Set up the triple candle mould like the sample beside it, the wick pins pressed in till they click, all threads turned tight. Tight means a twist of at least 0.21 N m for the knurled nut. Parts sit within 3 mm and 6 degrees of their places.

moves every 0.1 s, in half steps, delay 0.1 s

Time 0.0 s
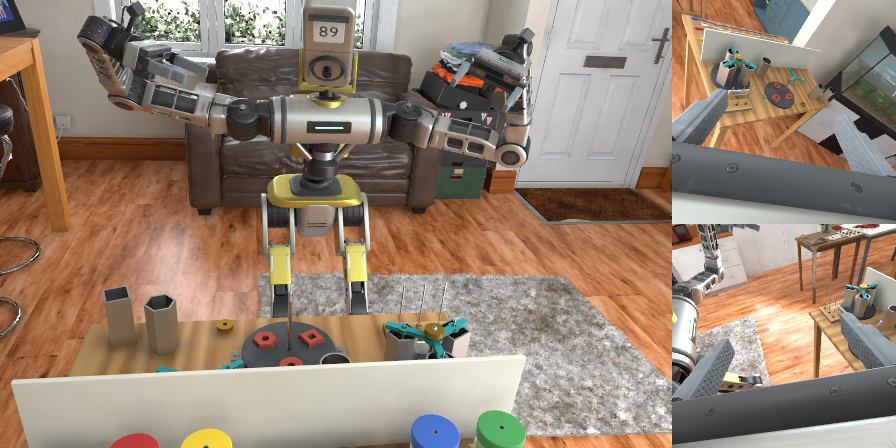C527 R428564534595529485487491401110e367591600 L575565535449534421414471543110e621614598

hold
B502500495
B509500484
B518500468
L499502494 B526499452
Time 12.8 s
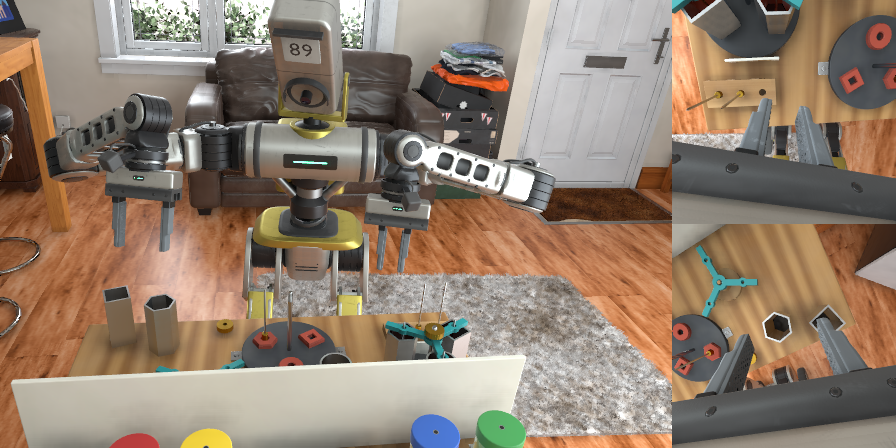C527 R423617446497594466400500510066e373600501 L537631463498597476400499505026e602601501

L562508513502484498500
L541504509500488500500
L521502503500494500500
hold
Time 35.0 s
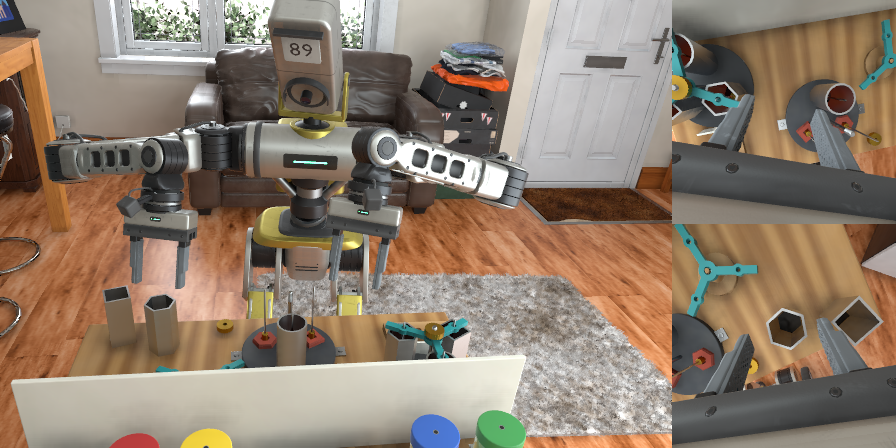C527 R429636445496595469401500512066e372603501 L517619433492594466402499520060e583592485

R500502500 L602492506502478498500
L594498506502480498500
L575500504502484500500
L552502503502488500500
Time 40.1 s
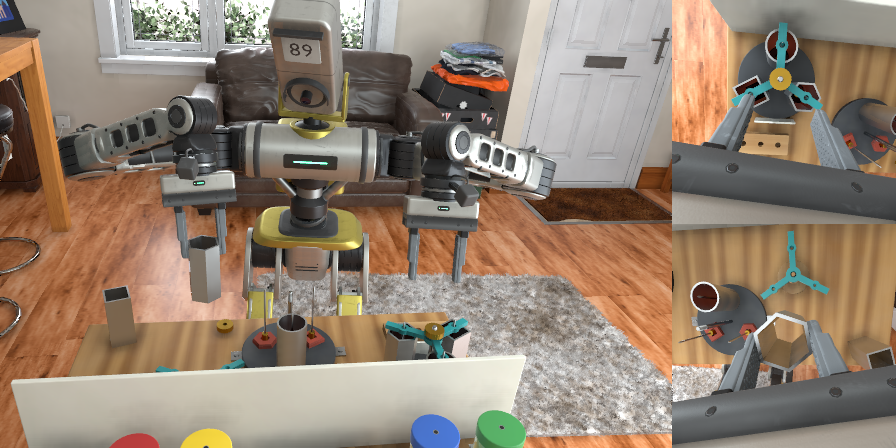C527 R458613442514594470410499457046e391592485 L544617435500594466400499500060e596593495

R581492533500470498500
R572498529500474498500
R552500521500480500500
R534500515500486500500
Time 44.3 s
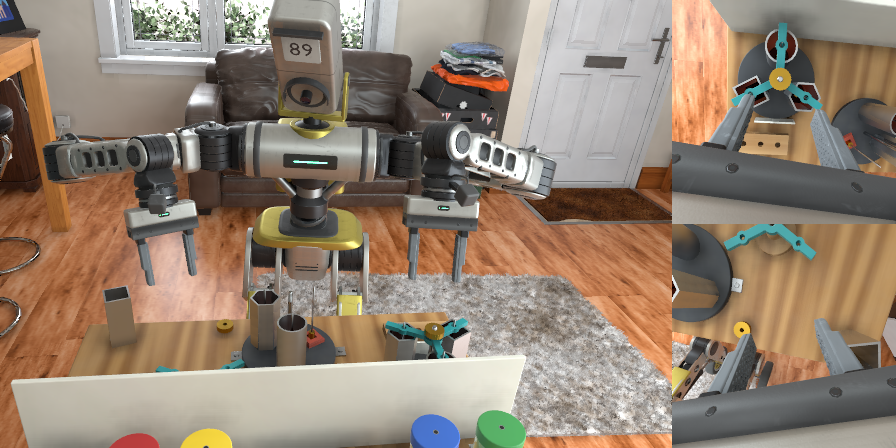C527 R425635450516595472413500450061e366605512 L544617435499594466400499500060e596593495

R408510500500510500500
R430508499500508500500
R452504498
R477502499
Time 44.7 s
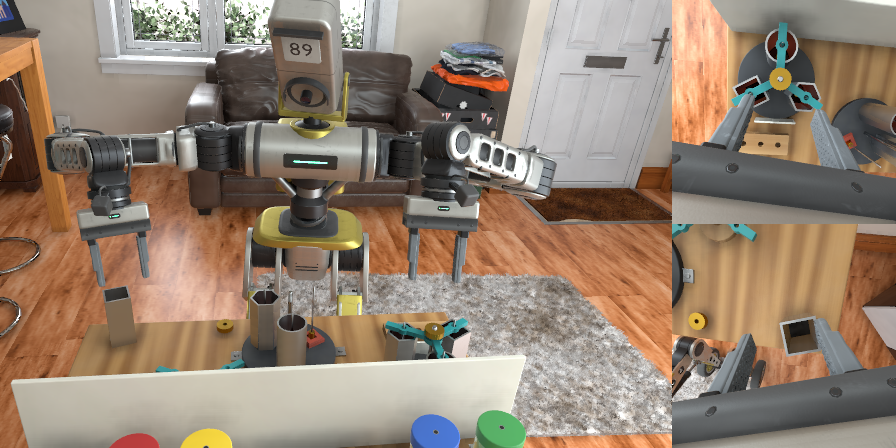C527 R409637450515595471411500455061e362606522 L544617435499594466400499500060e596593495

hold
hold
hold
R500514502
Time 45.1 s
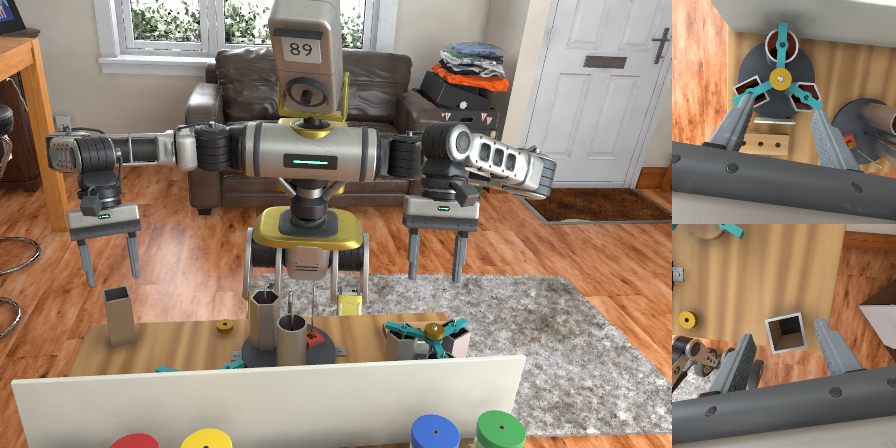C527 R408637450515595471411500455061e362606523 L544617435500594466400499500060e596593495

R500530502
R498546502
R500550500
R500544500
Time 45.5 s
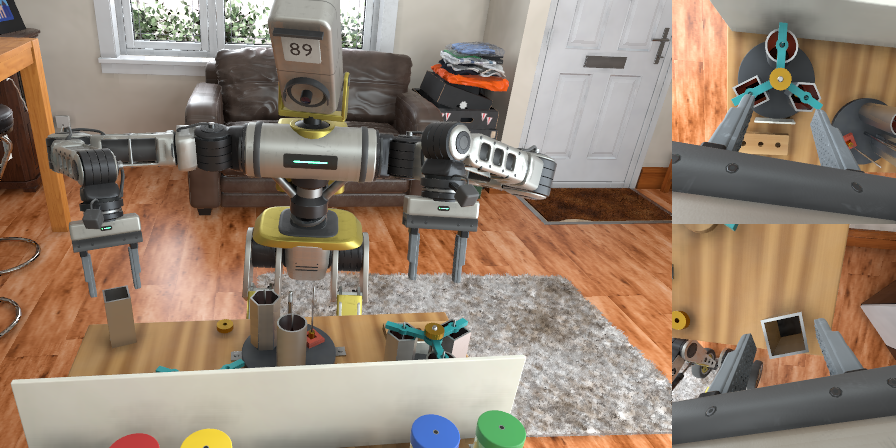C527 R408646450515595471411500455061e361607525 L544617435500594466400499500060e596593495

R500530500
R500516500
hold
R500500500
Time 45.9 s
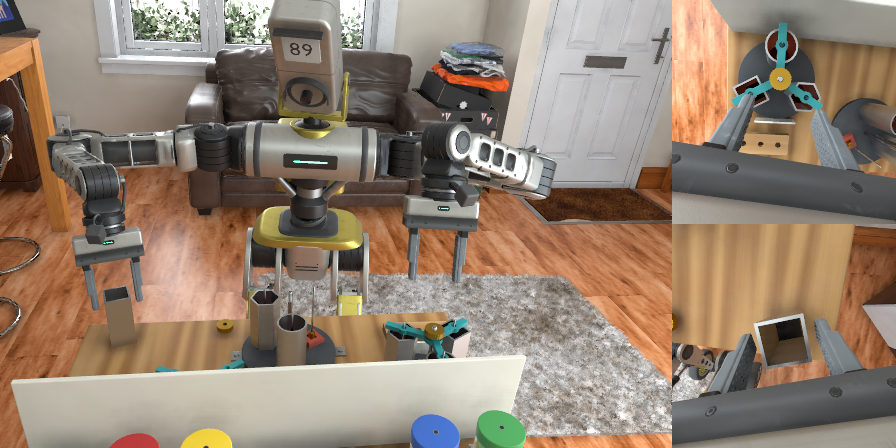C527 R408649450515595471411500455061e361608525 L544617435500594466400499500060e596593495

R500498500500502500460
R500498500500500500460
R500500500500500500460
R500500500500500500490
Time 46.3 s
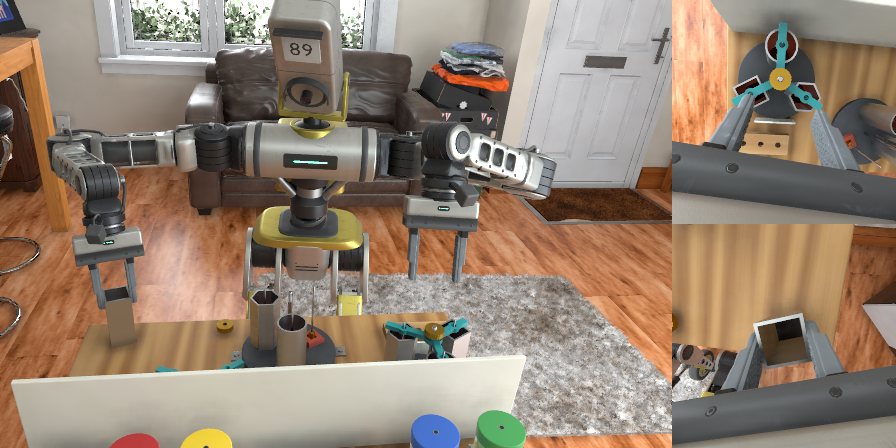C527 R408649450514595471411500455042e361608525 L544617435500594466400499500060e596593495

R500498500500500500490
R500482500500500500490
R504462499
R515440503
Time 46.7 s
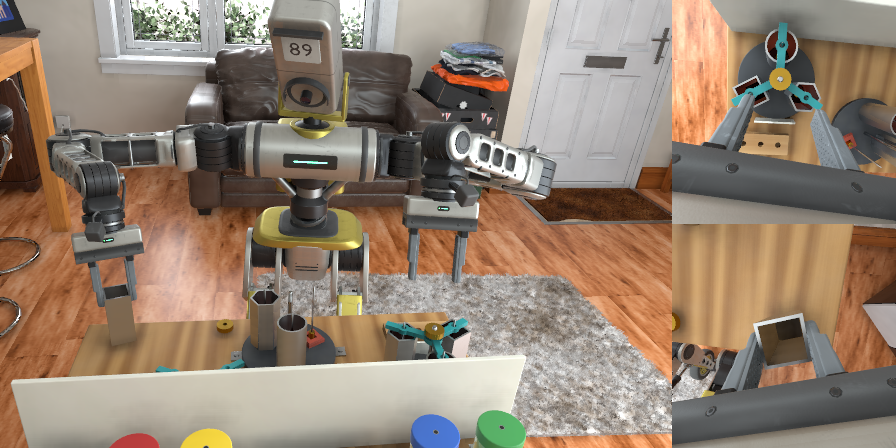C527 R409645450514595471411500455042e361607525 L544617435500594466400499500060e596593495

R530426508500498500500
R554424512500496500500
R573430516500494500500e521480448
R584436518500494500500e524474443
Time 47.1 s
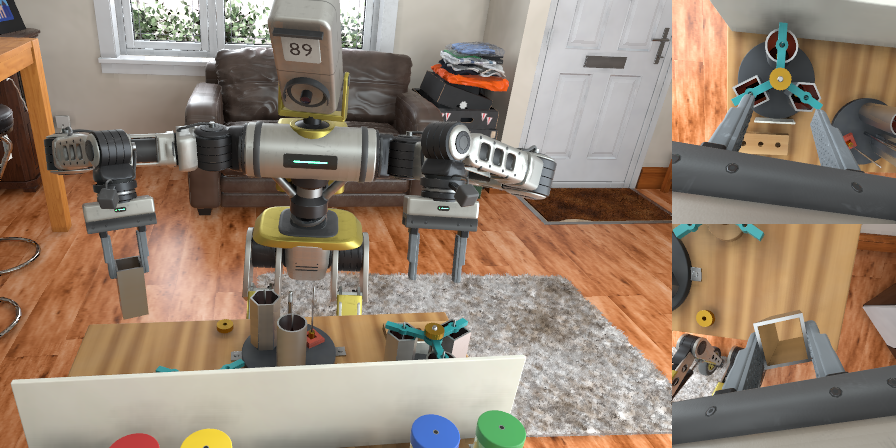C527 R419630452515595472412500453042e364604516 L544617435500594466400500500060e596593495

R588440519500494500500
R589442521500492500500
R590444519500492500500
R594448516500494500500
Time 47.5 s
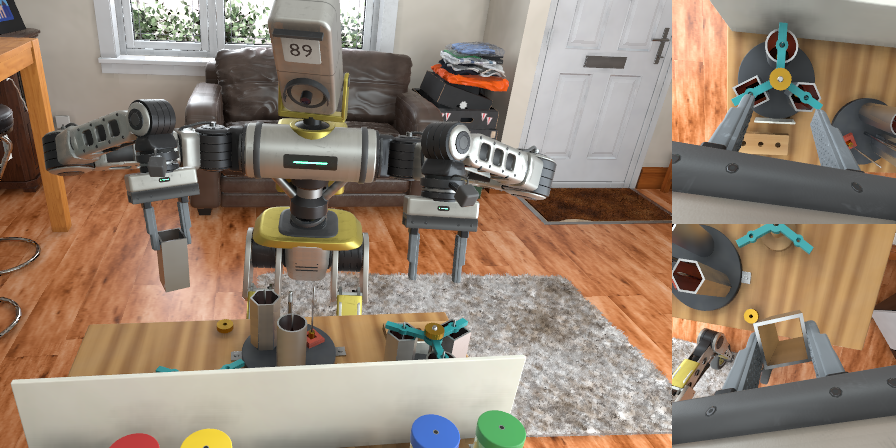C527 R438618457516595472414499448042e372598502 L544617435500594466400500500060e596593495

R597454511500494500500
R600466506500492498500
R604476499500492498500
R605488493500494500500
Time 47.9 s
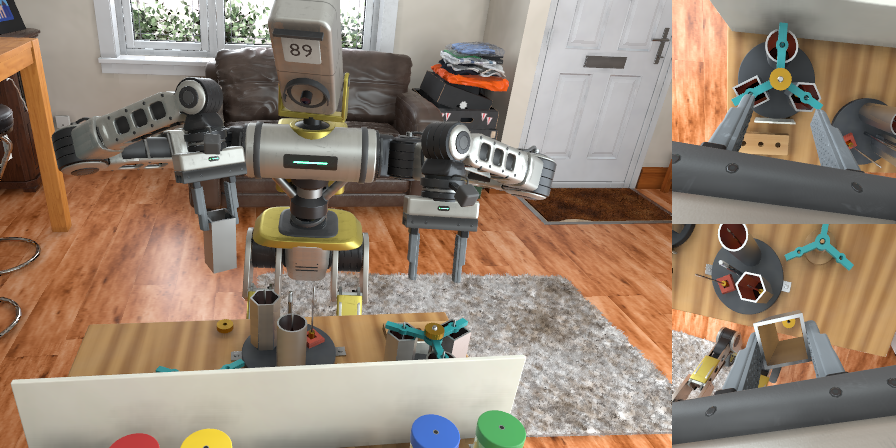C527 R459610458518595473417500444042e387591488 L544617435500594466400500500060e596593495

R606496489500494500500
R605504485500494498500e585478458
R605508483500494498500
R595508485500494500500
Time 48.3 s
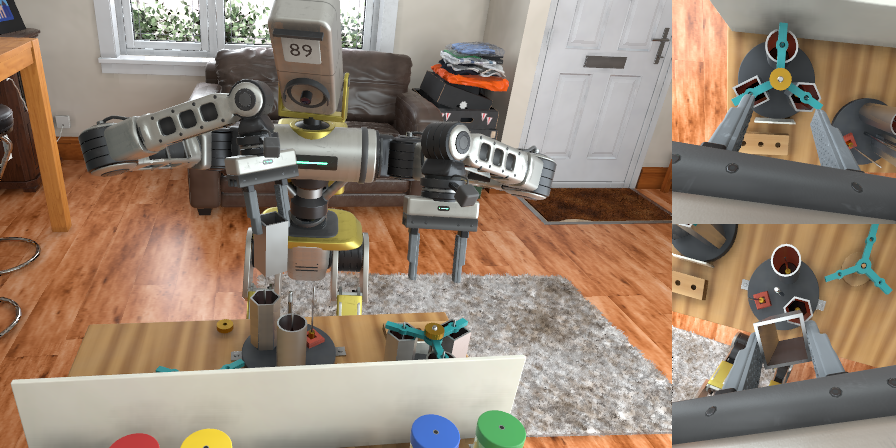C527 R484611455519595475420500440042e406586478 L544617435500594466400500500060e596593495

R583506486500494500500
R561504488
R539502493498498498500
R518502498
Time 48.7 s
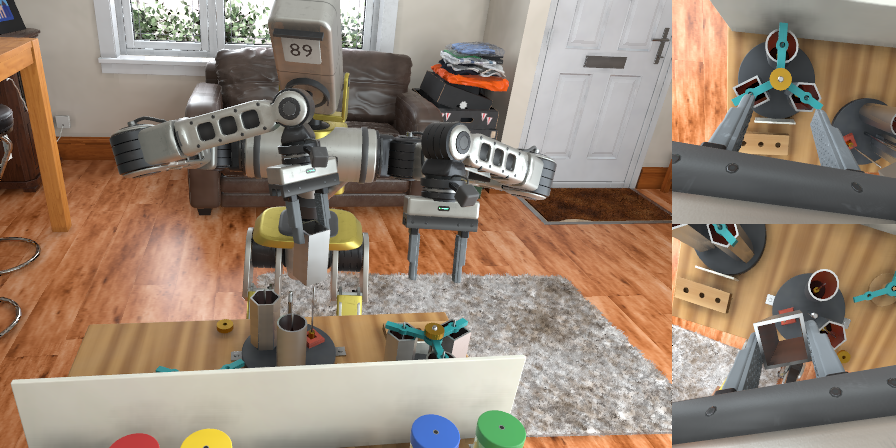C527 R496612453519595475421500438042e418585475 L544617435500594466400499500060e596593495

R506500499
hold
hold
R498516500
R498536500
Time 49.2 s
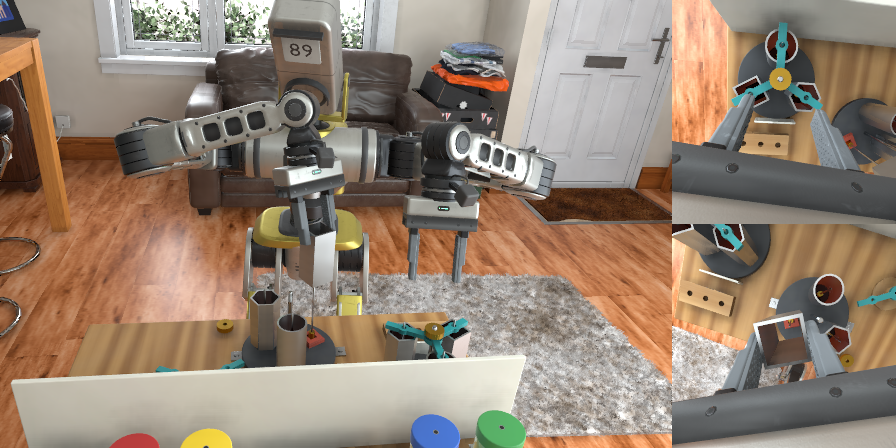C527 R497612452520595475421500438042e418585474 L544617435500594466400499500060e596593495

R498560500
R498576502
R498588500
R498588500
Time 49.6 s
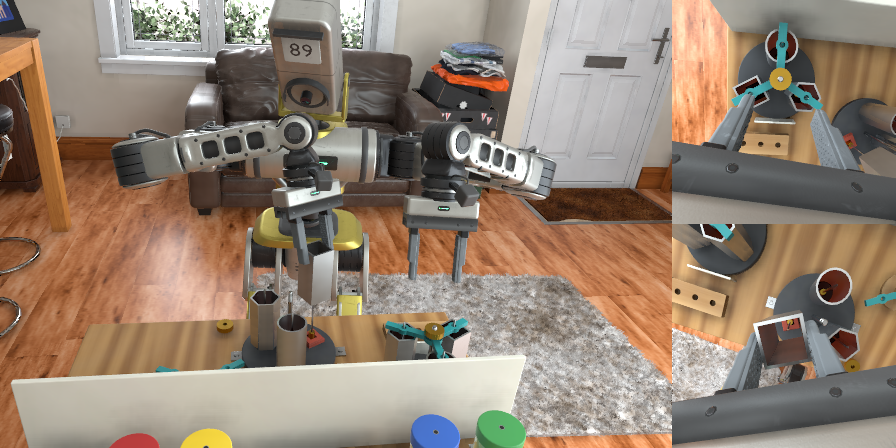C527 R496626453519595474421500438042e416594473 L544617435499594466400499500060e596593495

R498578500
R500562502
R500544502
R500530500
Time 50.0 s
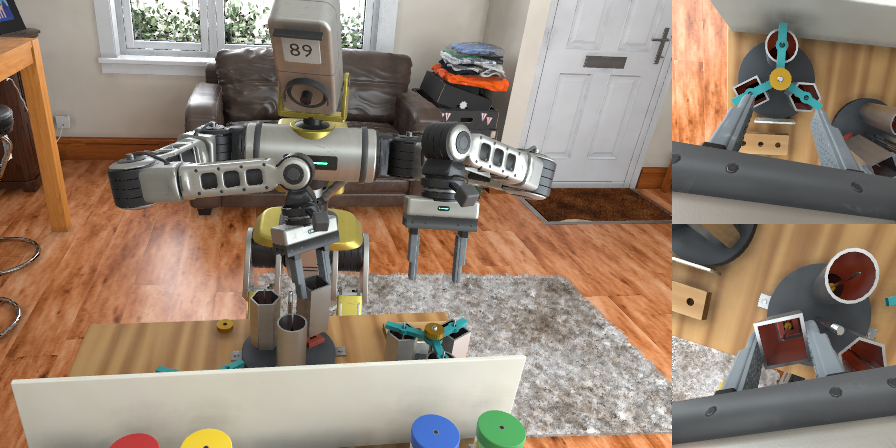C527 R496642453519595475421500438042e414601472 L544617435500594466400499500060e596593495

R500524500
R500520500
R500510500
hold
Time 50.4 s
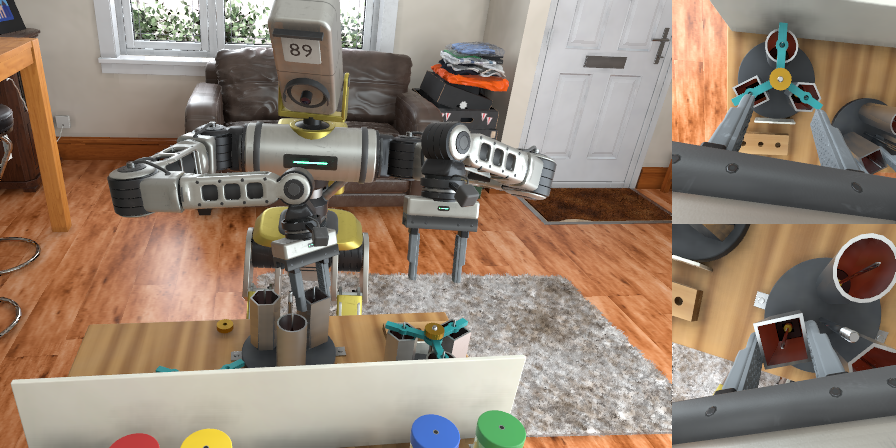C527 R496646453520595475421500438042e414603472 L544617435500594466400499500060e596593495

hold
R500504500500500500511
hold
hold
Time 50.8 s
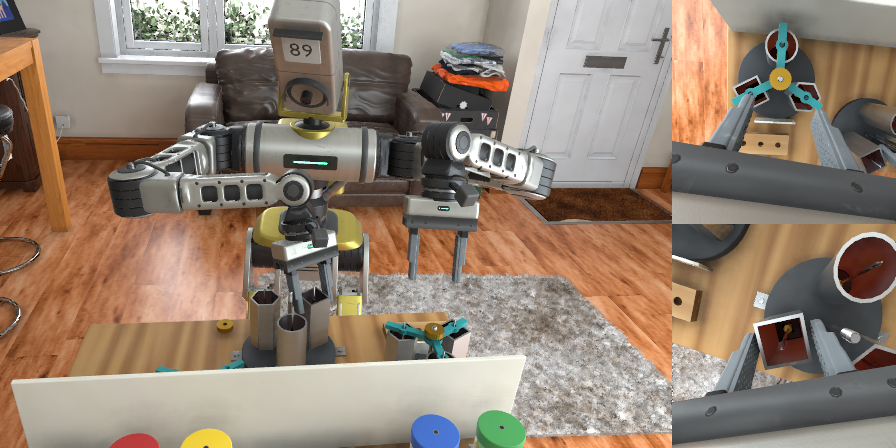C527 R496647453520595475421500438053e414603472 L544617435500594466400499500060e596593495

hold
R500490500
R500474500
R498450498500498500500
R495426497
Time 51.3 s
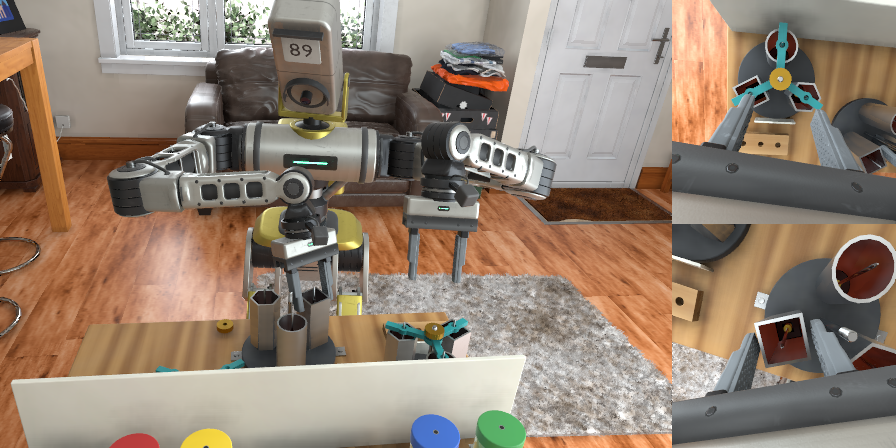C527 R496643453520595475421500438053e414601472 L544617435500594466400499500060e596593495

R480418486500494500476
R461424472500486500500
R439452456500480500500
R425490449500476498500
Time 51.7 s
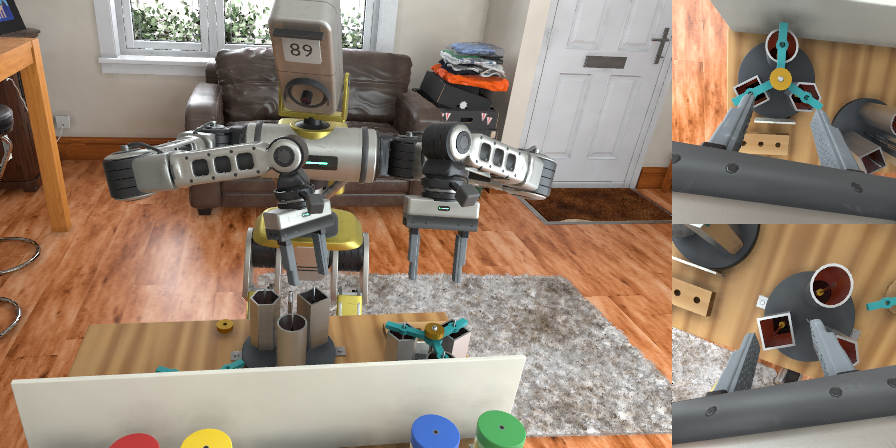C527 R490627448522595476426500432053e408595475 L544617435499594466400499500060e596593495

R420522444500474498500
R420538444500472498500
R422544446500472500500
R422546446498474500500
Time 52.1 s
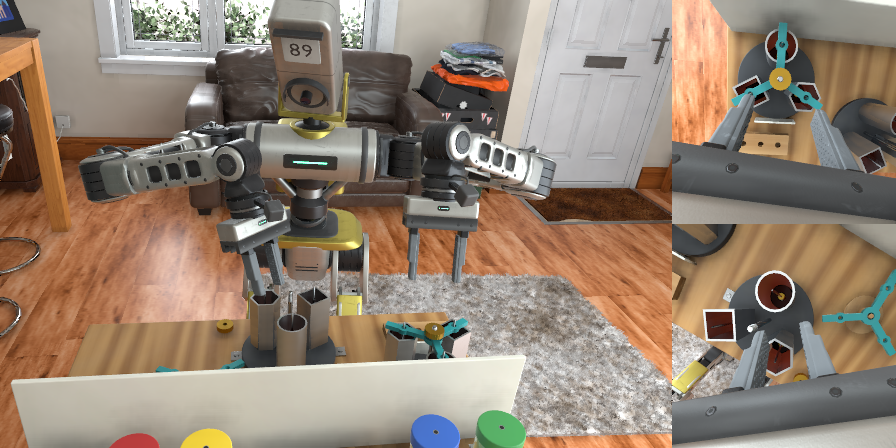C527 R471633435528594482443501418029e396602480 L544617435499594466400499500060e596593495

R422546446498474500500
R422546446498474498500
R425544449500474498500
R432540454498478500500
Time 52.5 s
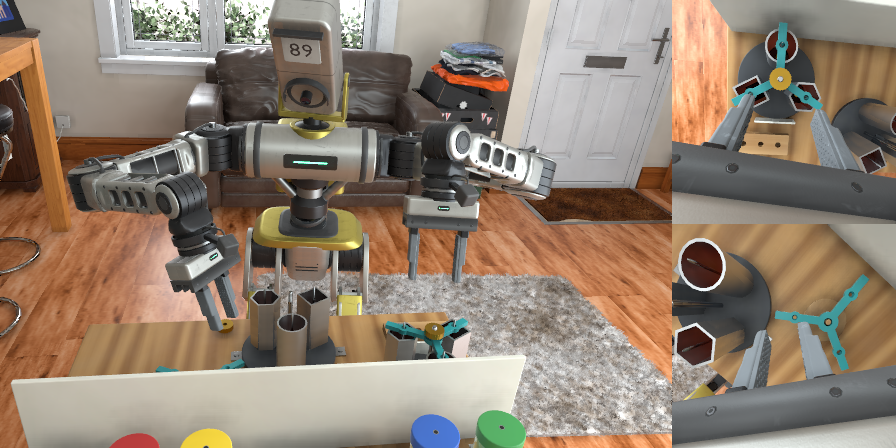C527 R456642425531594486457501410029e390608483 L544617435499594466400499500060e596593495

R447530465498482500500
R462522476498486500500
R478512484
hold
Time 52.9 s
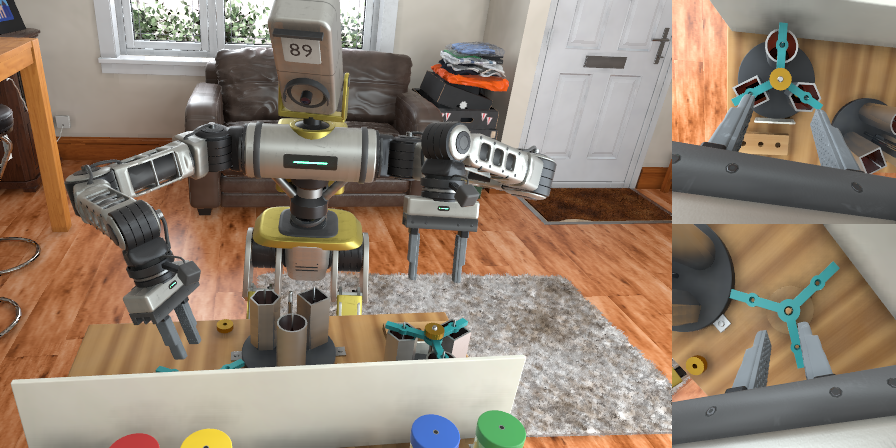C527 R446648419533594489468500405029e389611484 L544617435500594466400499500060e596593495

R500500498
R500500500500500500500
hold
hold
R500514500
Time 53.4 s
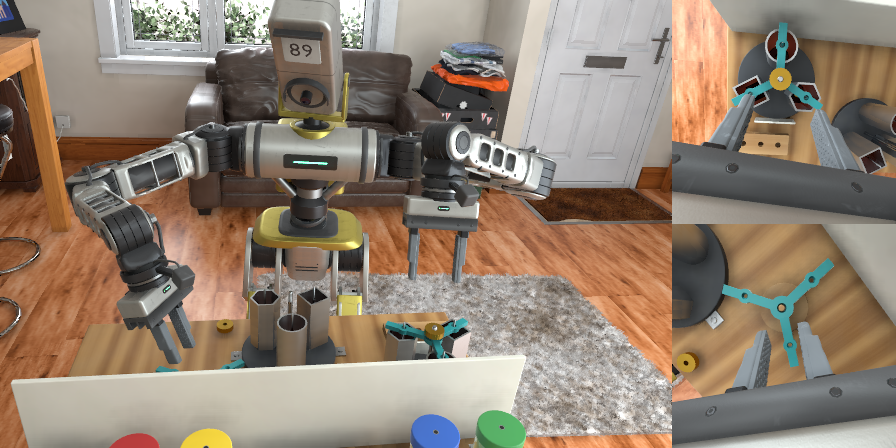C527 R446648418533594489469500405029e390611484 L544617435500594466400499500060e596593495

R498530502
R498544502
R500548500
R500544500
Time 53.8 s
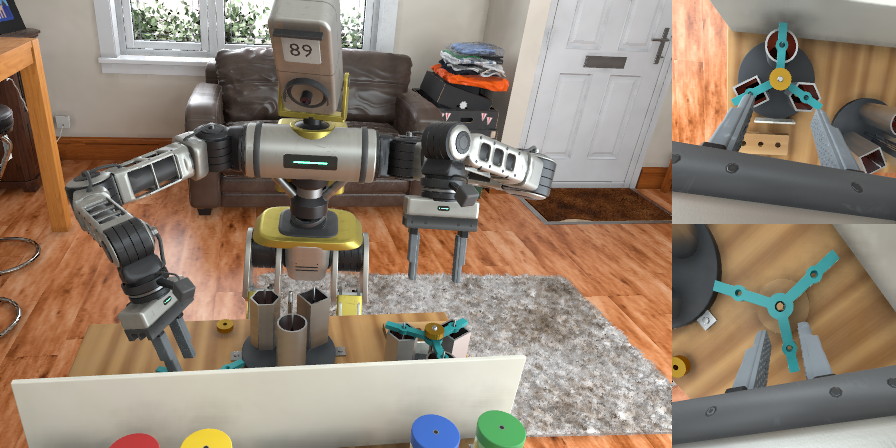C527 R445656418533594489469500405029e389614485 L544617435500594466400499500060e596593495

R500532500
R500516500
hold
hold
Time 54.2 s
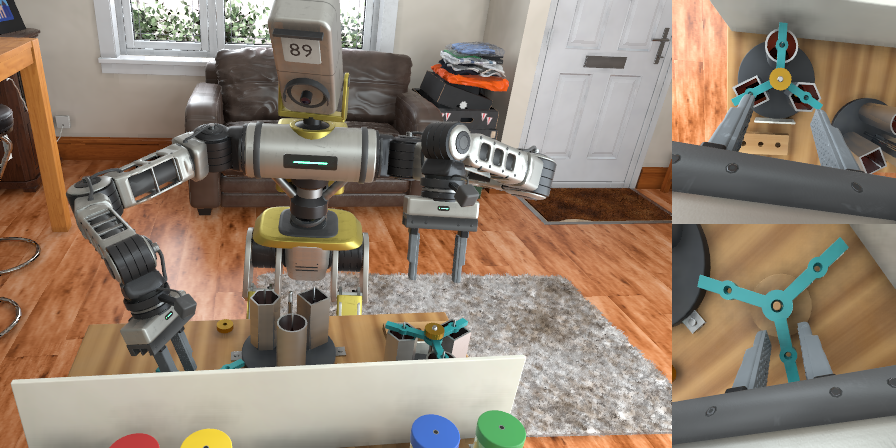C527 R445660418533594489469500405029e389616485 L544617435500594466400499500060e596593495

R500500500500498500471
hold
hold
hold
